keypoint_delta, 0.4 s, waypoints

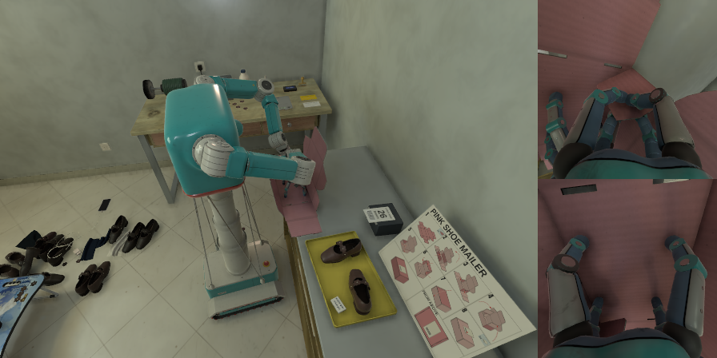R 66 1009 1030, 0 100 1, -75 -1 66, 121, tips 0 -69 123, 68 0 123, 0 66 124, -65 0 123. L 89 954 1133, 45 89 2, 22 -14 96, 2, tips 0 5 116, 8 0 119, 0 -10 122, -10 0 120. Base. Camera 1842, -4 67 74, 100 6 0

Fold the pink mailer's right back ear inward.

R499508505494500500507500501t500502501i493500502m500501500r497500500 L489518504517490492519489501t500481485i466500465m500536463r536500465 B500500500
